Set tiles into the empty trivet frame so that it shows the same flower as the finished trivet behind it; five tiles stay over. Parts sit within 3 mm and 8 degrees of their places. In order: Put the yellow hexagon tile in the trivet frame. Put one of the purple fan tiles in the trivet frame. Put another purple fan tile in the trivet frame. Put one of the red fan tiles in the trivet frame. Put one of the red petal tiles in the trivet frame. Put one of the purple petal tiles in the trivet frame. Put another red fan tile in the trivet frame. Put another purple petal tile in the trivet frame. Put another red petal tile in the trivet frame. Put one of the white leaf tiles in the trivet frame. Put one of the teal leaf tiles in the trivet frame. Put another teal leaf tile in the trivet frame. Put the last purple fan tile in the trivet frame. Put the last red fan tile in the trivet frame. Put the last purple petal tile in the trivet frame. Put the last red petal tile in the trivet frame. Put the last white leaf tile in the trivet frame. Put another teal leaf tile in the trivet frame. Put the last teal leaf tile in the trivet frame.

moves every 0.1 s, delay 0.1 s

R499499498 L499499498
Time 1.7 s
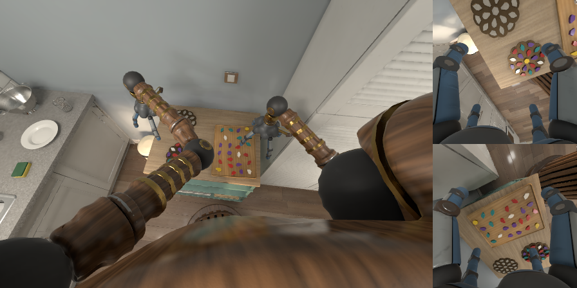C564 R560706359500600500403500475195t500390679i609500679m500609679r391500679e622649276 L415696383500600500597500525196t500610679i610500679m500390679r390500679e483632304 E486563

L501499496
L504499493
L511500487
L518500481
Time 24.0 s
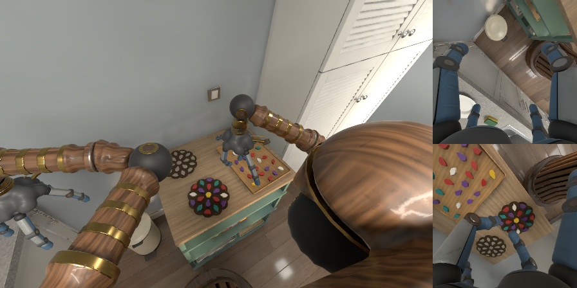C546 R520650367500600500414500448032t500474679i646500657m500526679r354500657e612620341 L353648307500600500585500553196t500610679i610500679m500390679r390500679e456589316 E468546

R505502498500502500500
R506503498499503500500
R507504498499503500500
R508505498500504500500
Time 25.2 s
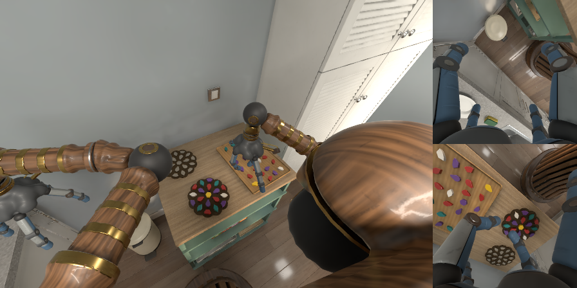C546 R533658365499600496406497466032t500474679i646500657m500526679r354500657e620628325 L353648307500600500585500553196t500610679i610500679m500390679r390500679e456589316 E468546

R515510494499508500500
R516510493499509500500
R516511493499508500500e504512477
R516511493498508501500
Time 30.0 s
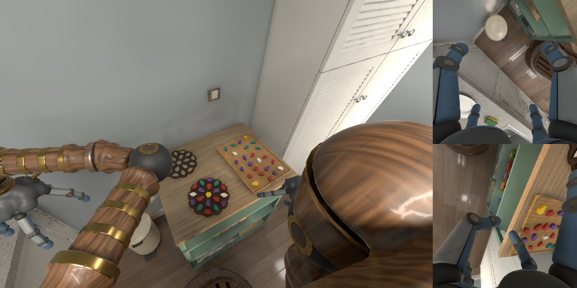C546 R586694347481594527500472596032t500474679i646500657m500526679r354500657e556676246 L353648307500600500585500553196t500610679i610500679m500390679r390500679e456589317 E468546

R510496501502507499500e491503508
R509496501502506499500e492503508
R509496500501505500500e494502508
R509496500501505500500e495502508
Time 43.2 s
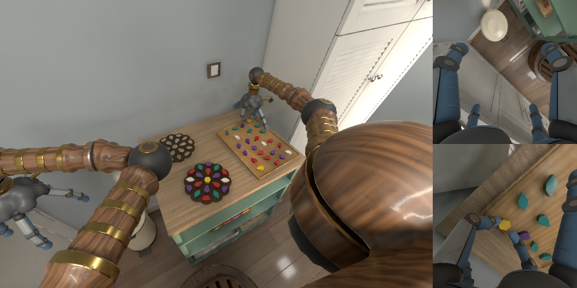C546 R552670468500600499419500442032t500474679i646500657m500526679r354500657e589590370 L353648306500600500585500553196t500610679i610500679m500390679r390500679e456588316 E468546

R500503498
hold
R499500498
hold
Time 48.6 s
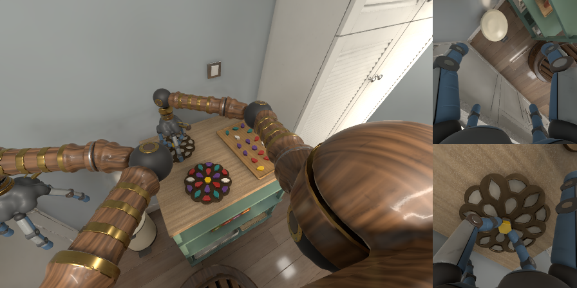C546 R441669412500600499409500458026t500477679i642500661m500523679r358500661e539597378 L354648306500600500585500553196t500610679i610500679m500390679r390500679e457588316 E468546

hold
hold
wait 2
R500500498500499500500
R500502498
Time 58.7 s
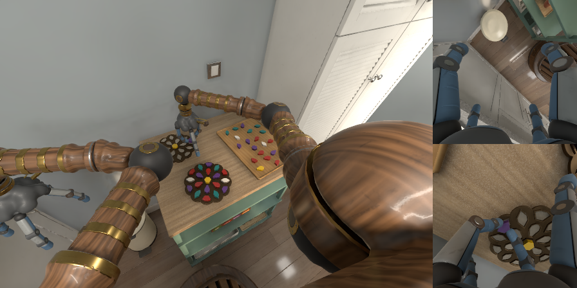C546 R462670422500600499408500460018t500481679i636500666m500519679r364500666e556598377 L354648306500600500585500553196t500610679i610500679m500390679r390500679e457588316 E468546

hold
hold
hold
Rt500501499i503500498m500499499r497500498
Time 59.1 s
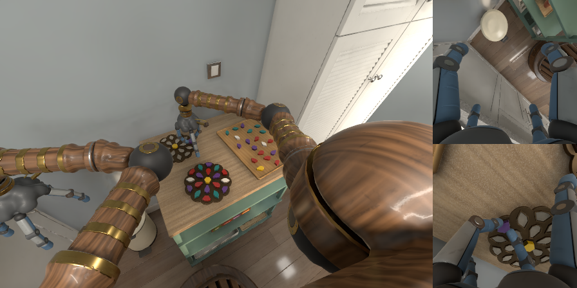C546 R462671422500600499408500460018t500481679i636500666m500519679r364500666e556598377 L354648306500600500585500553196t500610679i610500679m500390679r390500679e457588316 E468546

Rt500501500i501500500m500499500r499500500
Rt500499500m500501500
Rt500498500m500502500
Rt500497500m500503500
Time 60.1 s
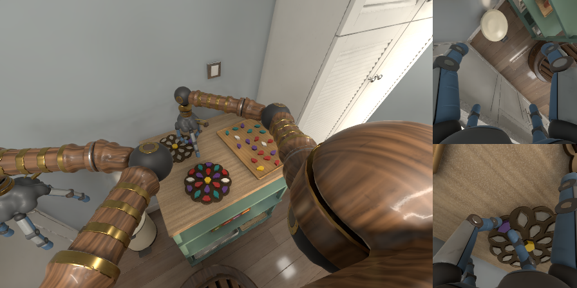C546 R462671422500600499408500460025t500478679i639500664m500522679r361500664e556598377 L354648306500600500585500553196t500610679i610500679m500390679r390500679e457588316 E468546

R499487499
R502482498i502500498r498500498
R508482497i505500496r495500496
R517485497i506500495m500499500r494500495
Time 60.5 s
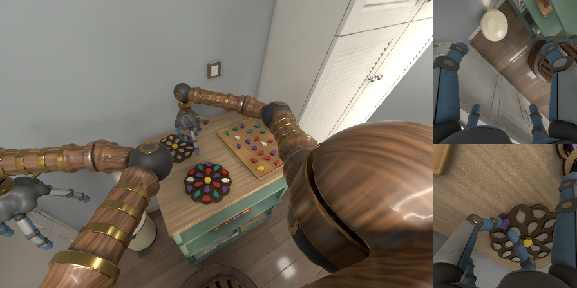C546 R463665421500600500408500460026t500478679i640500663m500523679r360500663e558596378 L354648306500600500585500553196t500610679i610500679m500390679r390500679e457588316 E468546

R527490496i505500496r495500496e522496498
R536495494500501500500i503500497r497500497e531498495
R543497492
R547498492500501500500i502500498r498500498
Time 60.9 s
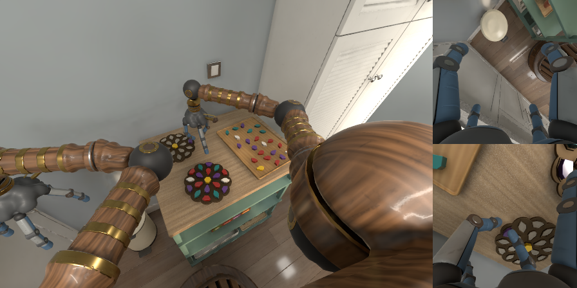C546 R478662419500600500408500461025t500478679i643500660m500522679r357500660e573595375 L354648306500600500585500553196t500610679i610500679m500390679r390500679e457588316 E468546

R547499492i504500496r496500496
R547500492e537503485
R547499493499501499500e537500484
R548498493e536498483
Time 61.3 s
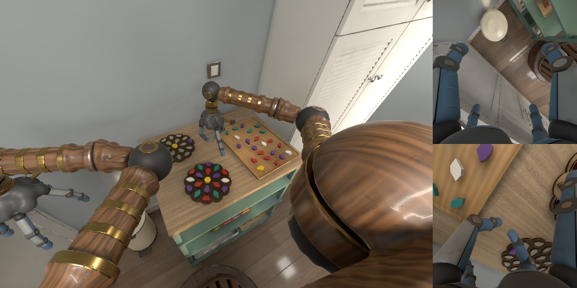C546 R499662416500600500408500462025t500478679i643500660m500522679r357500660e591596367 L353648307500600500585500553196t500610679i610500679m500390679r390500679e456588316 E468546

R548499492
R547500492500501500500
R547501492
R543501493
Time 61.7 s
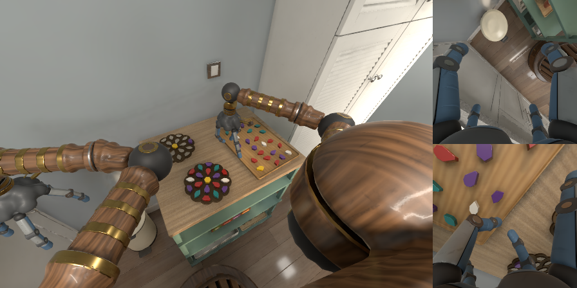C546 R520663413499600500407500463025t500478679i643500660m500522679r357500660e608597357 L353648307500600500585500553196t500610679i610500679m500390679r390500679e456588316 E468546

R536503494499501499500
R525504496e513500489
R513502498e505499496
R504500498e501498500
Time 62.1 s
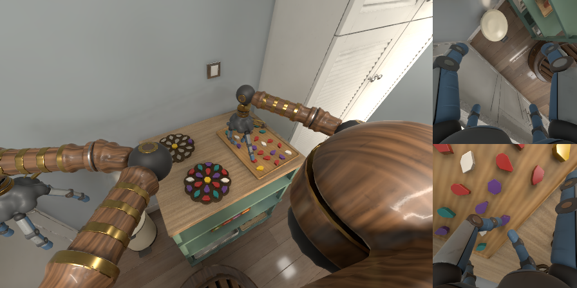C546 R531664412500600500407500464025t500478679i643500660m500522679r357500660e615598351 L353648307500600500585500553196t500610679i610500679m500390679r390500679e456588316 E468546

hold
hold
R501505499
R502511499500499500500
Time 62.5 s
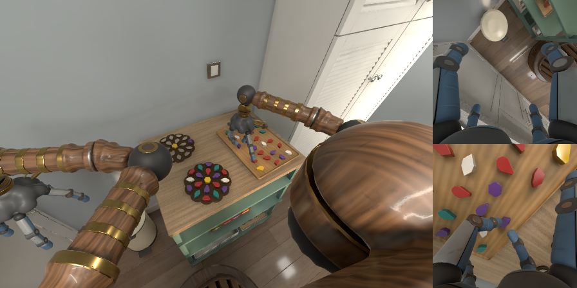C546 R532665412500600499407500464025t500478679i643500660m500522679r357500660e616598350 L353648307500600500585500553196t500610679i610500679m500390679r390500679e456588316 E468546

R501513498r497500497
R500511498
R499507498r496500496
R499503499
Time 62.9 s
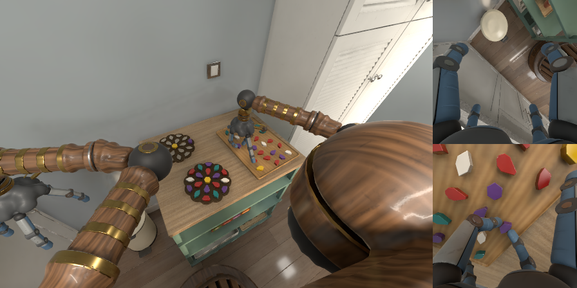C546 R532671412500600499407500463025t500478679i643500660m500522679r357500661e615600349 L353648307500600500585500553196t500610679i610500679m500390679r390500679e456588316 E468546

hold
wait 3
Rt500503500i503500497m500497500r497500497
Rt500505500m500494500
Rt500505500
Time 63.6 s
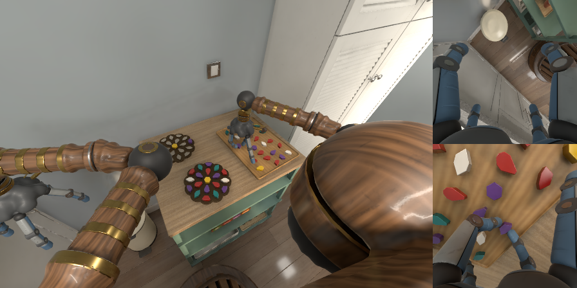C546 R532671412500600499407500463022t500479679i643500660m500521679r358500661e615601350 L353648307500600500585500553196t500610679i610500679m500390679r390500679e456588316 E468546

Rt500505500i503500497m500494500
Rt500502499i502500498m500497498r497500497
Ri501500499r498500498
R500498498t500501498m500497497r498500499
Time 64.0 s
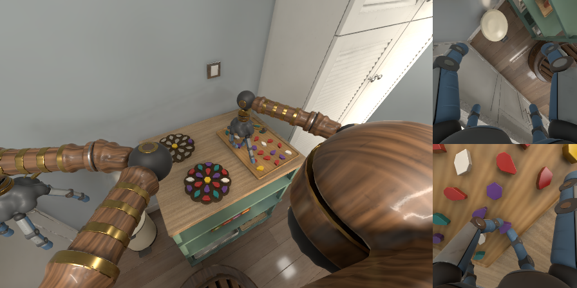C546 R532671412500600499407500463018t500481680i642500662m500519680r359500662e615601350 L353648307500600500585500553196t500610679i610500679m500390679r390500679e456588316 E468546

R500491498i501500499
R499484498
R495482497500498500500r501500501
R488483496500496500500m500498499r503500502
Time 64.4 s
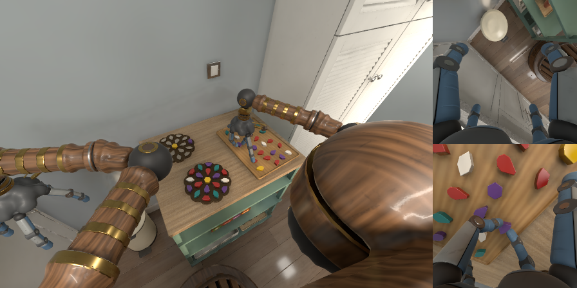C546 R532667412500600500407500463018t500481679i639500663m500518679r358500661e615598350 L353648307500600500585500553196t500610679i610500679m500390679r390500679e456588316 E468546

R477487494501493500500
R467492491500489500500r501500500e481494518
R459496489500486500500r501500500e474494522
R453498487500484500500e470496523
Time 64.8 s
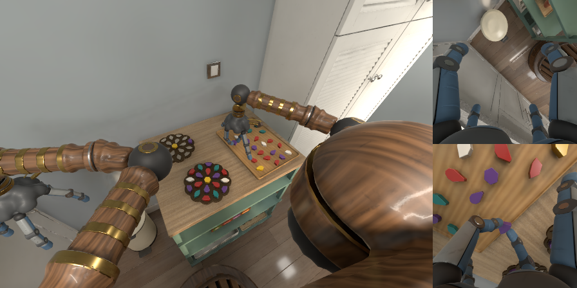C546 R520662409500600500413500451018t500481679i639500664m500519679r361500663e608595357 L353648307500600500585500553196t500610679i610500679m500390679r390500679e456588316 E468546

R451499486500484500500
R451499486500484500500
R451499487500483501500
R451499487500483501500
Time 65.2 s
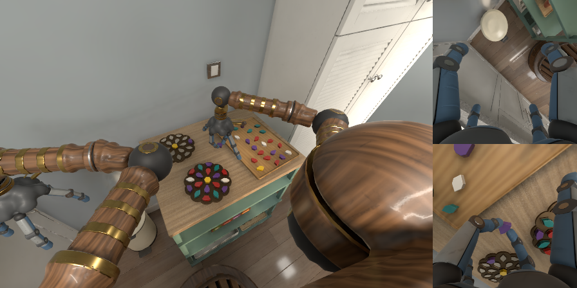C546 R499662404501600500428500431018t500481679i639500664m500519679r362500663e594595367 L353648307500600500585500553196t500610679i610500679m500390679r390500679e456588316 E468546

R451499487500484500500e460497519
R451499486501484500500e458495518
R451499486501484501500e457496516
R451498487500483501500
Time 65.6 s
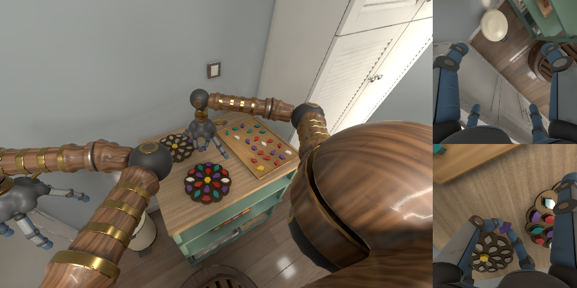C546 R478663399501600500448500415018t500481679i639500664m500519679r362500663e576593374 L353648307500600500585500553196t500610679i610500679m500390679r390500679e456588316 E468546

R451498487500483501500
R451499486500484501500
R451504486501484501500
R452507487501484500500e453499505
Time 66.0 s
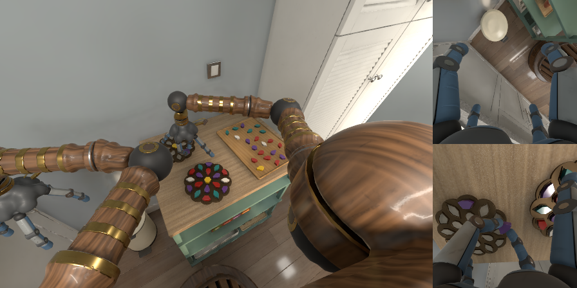C546 R456662393500600499471500404018t500481679i639500664m500519679r362500663e556593379 L354648307500600500585500553196t500610679i610500679m500390679r390500679e457588316 E468546

R459507488500486500500e459498503
R468506490500489501500
R482504494501494501500
R492501497501498501500
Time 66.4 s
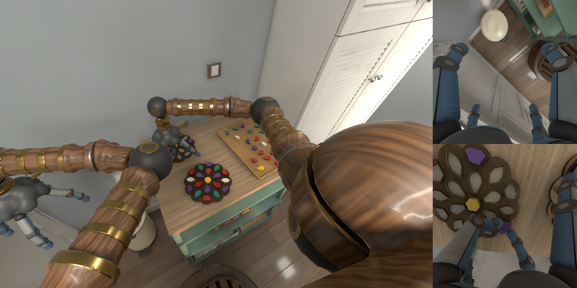C546 R440666389501600499490500400018t500481679i639500664m500519679r362500663e543593379 L354648307500600500585500553196t500610679i610500679m500390679r390500679e457588316 E468546

hold
hold
hold
hold
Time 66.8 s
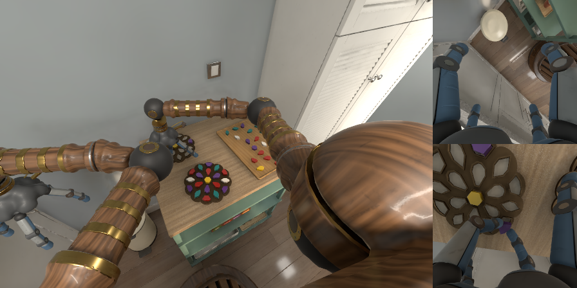C546 R439666389500600500491500400018t500481679i639500664m500519679r362500663e542593379 L354648307500600500585500553196t500610679i610500679m500390679r390500679e457588316 E468546

R500502499
R500505499
R500506499
R500505499
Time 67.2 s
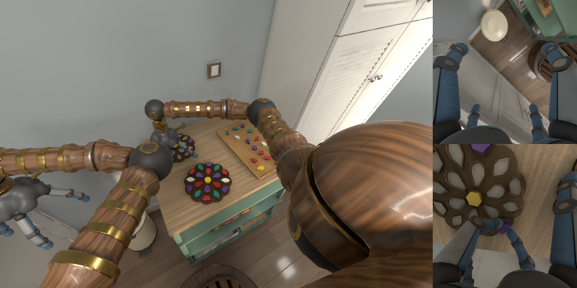C546 R439668389500600500491500400018t500481679i639500664m500519679r362500663e543594379 L354648307500600500585500553196t500610679i610500679m500390679r390500679e457588316 E468546

R500503498
R500501498
hold
hold
R500500499
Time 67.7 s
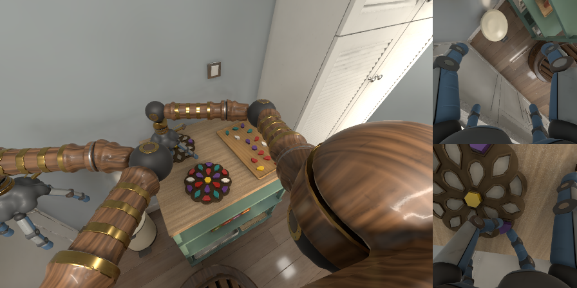C546 R439670389500600500491500400018t500481679i639500664m500519679r362500663e543595379 L354648307500600500585500553196t500610679i610500679m500390679r390500679e457588316 E468546

R500501499
R500502499
R500502498
R500501498
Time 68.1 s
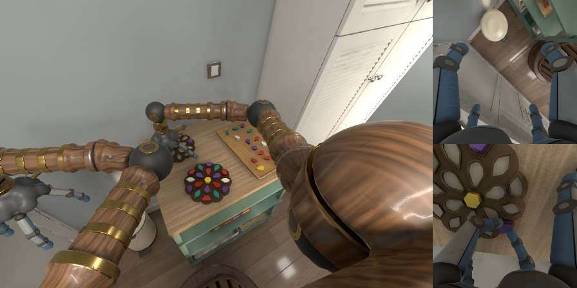C546 R439671389500600500491500400018t500481679i639500664m500519679r362500663e543596379 L354648307500600500585500553196t500610679i610500679m500390679r390500679e457588316 E468546

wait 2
Rt500501499i502500499m500499499
Rt500499500i501500500m500499500
Rm500501500
Rt500498500m500502500
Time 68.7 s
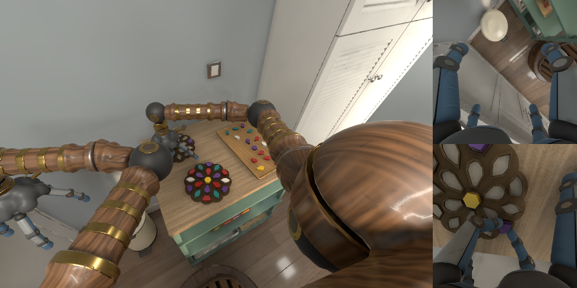C546 R439671389500600500491500400019t500480679i640500663m500519679r362500663e543596379 L354648307500600500585500553196t500610679i610500679m500390679r390500679e457588316 E468546

Rt500497500i499500501m500503500
hold
hold
Rt500497501
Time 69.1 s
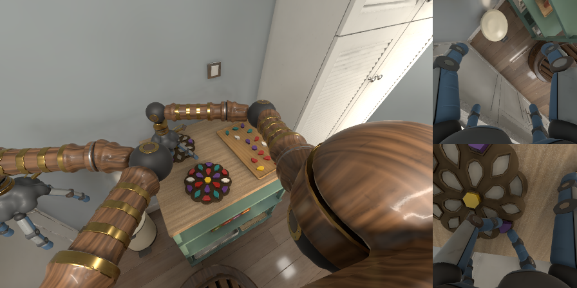C546 R439671389500600500491500400024t500478679i639500664m500522679r362500663e543596379 L354648307500600500585500553196t500610679i610500679m500390679r390500679e457588316 E468546

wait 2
R500496499
R500488499
R502483499t500501500i503500498r497500498
R507482500500499500500i505500496r495500496
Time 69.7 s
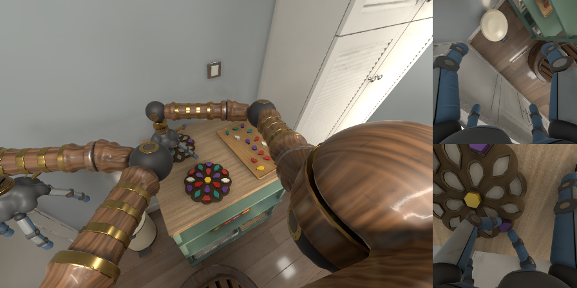C546 R439668389500600500491500400026t500476679i639500664m500522679r362500663e543594379 L354648307500600500585500553196t500610679i610500679m500390679r390500679e457588316 E468546

R517485503i506500495r495500496e513491502
R528490506500498500500r495500497e524493501
R537494507500497500500i503500497e532496499
R545497509500497500500r498500499
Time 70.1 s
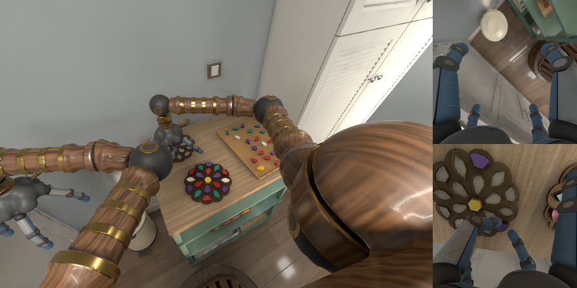C546 R448663392500600500493500400025t500477679i644500659m500522679r355500658e555591379 L354648307500600500585500553196t500610679i610500679m500390679r390500679e457588316 E468546

R549499511500497500500i502500498
R550500511499497499500i504500496
R549499510499497499500e540497491
R549499510500497499500e541496489
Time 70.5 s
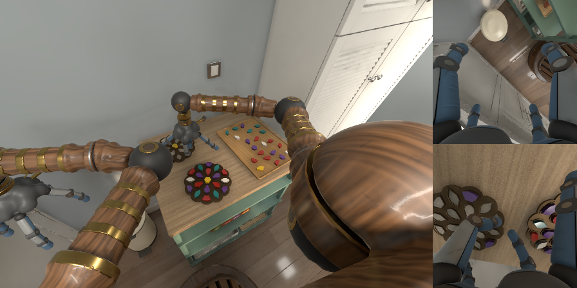C546 R469662397500600500498500400025t500477679i643500660m500522679r354500658e574591375 L354648307500600500585500553196t500610679i610500679m500390679r390500679e456588316 E468546

R549499511500497499500e540497487
R549499511500496500500e539498485
R549499511500496500500e537497484
R550499510500497499500e535497483
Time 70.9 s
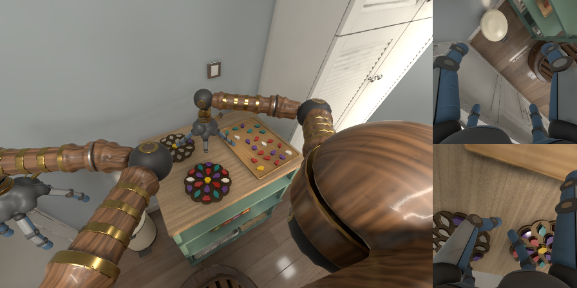C546 R491662402499600500504500400025t500477679i643500660m500522679r354500658e593589368 L353648307500600500585500553196t500610679i610500679m500390679r390500679e456588316 E468546

R550499510500497499500e534495482
R549499510500497499500
R549498511500497499500
R549498511500497500500
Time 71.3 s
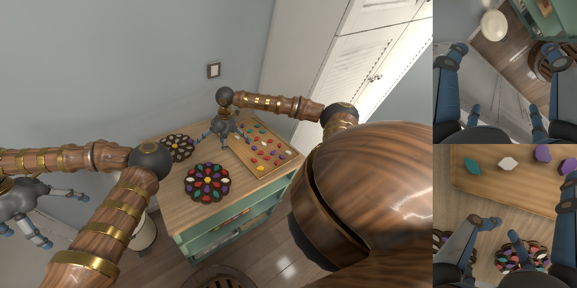C546 R513663407500600500509500400025t500477679i643500660m500522679r354500658e608588359 L353648307500600500585500553196t500610679i610500679m500390679r390500679e456588316 E468546

R550499510500497500500
R550499510500497499500e525495480
R549499511500497499500e523492481
R549499511500497500500
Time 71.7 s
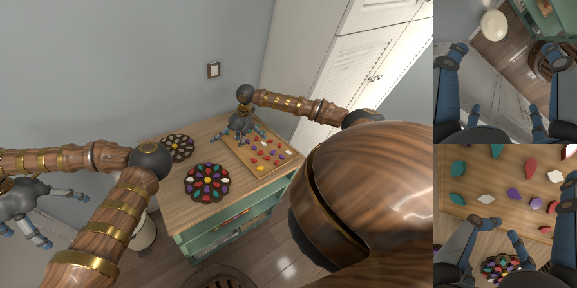C546 R535662412500600500514500401025t500477679i643500660m500522679r354500658e621586349 L353648307500600500585500553196t500610679i610500679m500390679r390500679e456588316 E468546

R549499510500497500500
R549498511501497499500
R549499511501497499500e515494484
R550500510500497499500
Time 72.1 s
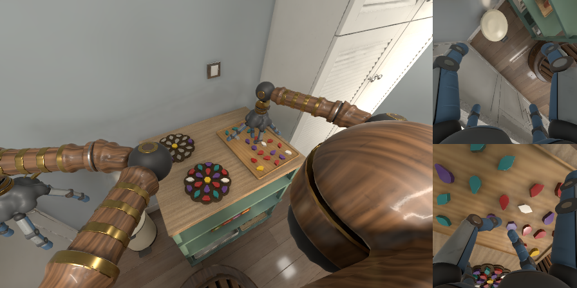C546 R557662417500600500519500402025t500477679i643500660m500522679r354500658e629584340 L353648307500600500585500553196t500610679i610500679m500390679r390500679e455588316 E468546

R545501509500497500500
R537503508501497500500
R525504505
R513502502
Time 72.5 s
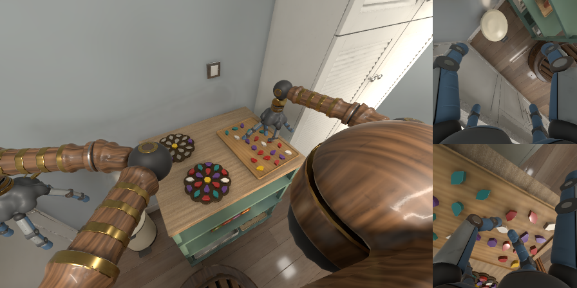C546 R575664422499600500523500403025t500477679i643500660m500522679r354500658e633584334 L353648307500600500585500553196t500610679i610500679m500390679r390500679e455588316 E468546

R504500500500500499500
R501499499
hold
hold
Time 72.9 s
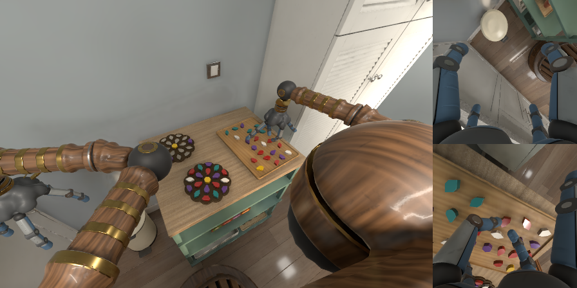C546 R578665422500600500523500403025t500477679i643500660m500522679r354500658e634584334 L353648307500600500585500553196t500610679i610500679m500390679r390500679e455588316 E468546

R500505499
R501511499e497504503
R500513499
R499510499
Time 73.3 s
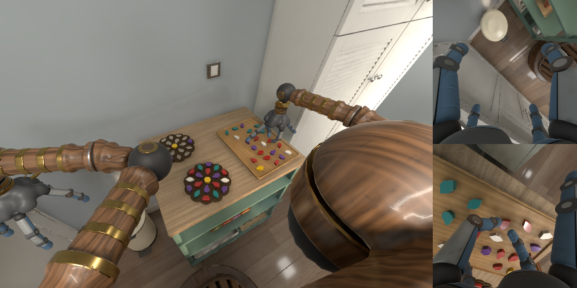C546 R578669422500600500523500403025t500477679i643500660m500522679r354500658e633586334 L353648307500600500585500553196t500610679i610500679m500390679r390500679e455588316 E468546

R499506498
R500503498
hold
hold
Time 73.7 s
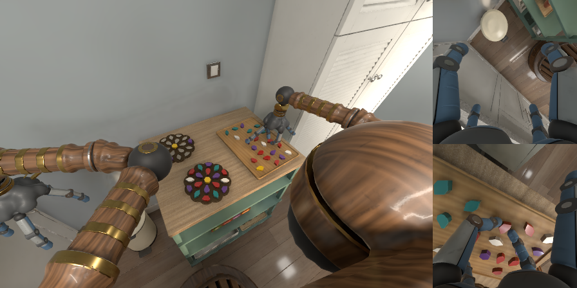C546 R578671422500600500523500403025t500477679i643500660m500522679r354500658e633587334 L353648307500600500585500553196t500610679i610500679m500390679r390500679e455588316 E468546

hold
Rt500506500i503500497m500494500
hold
Rt500506499m500493499
Rt500502499i503500497m500496498
Ri502500498m500496497r502500501
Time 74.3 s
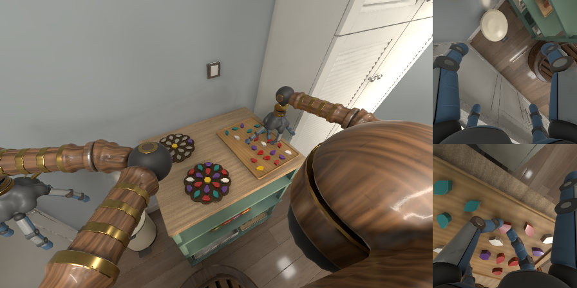C546 R578671422500600500523500403018t500481680i642500661m500519680r354500658e633587334 L353648307500600500585500553196t500610679i610500679m500390679r390500679e455588316 E468546

Ri501500499r503500502
R500495499i501500499r502500502
R500487499m500497499r504500503
R497482498
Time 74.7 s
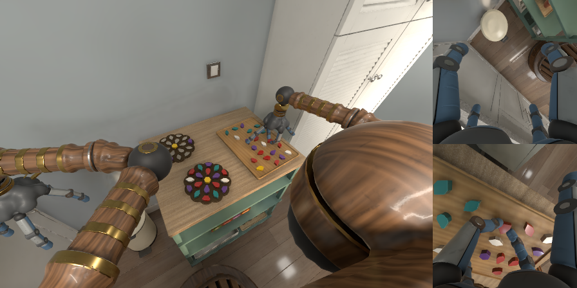C546 R578670422500600500523500403018t500481680i640500663m500518679r356500660e633586334 L353648307500600500585500553196t500610679i610500679m500390679r390500679e455588316 E468546

R491481497500502500500
R481485496500505500500
R470490495500507500500e490497514
R460494494500509500500e486500518
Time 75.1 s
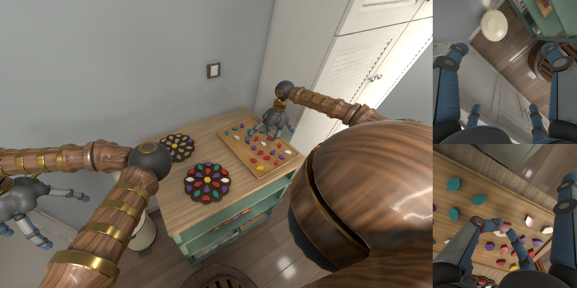C546 R572663421500600500518500402018t500481680i640500663m500519680r361500663e632584337 L353648307500600500585500553196t500610679i610500679m500390679r390500679e455588316 E468546

R452496493500512500500e482502522
R448498492500513500500
R447499492500513500500
R447499492500512501500
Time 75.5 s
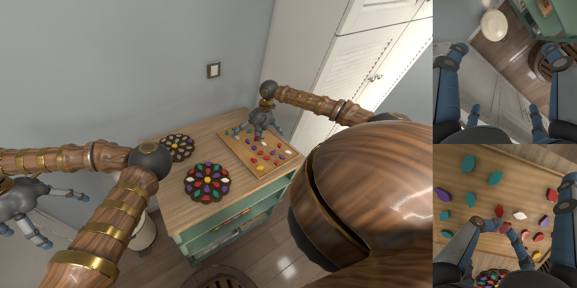C546 R551662419500600500500500400018t500481680i640500663m500519680r361500663e623585346 L353648307500600500585500553196t500610679i610500679m500390679r390500679e456588316 E468546

R448499492500512501500e471507526
R447499492500513500500e470504526
R447499492500513500500e467506526
R447499492500513501500e465507525
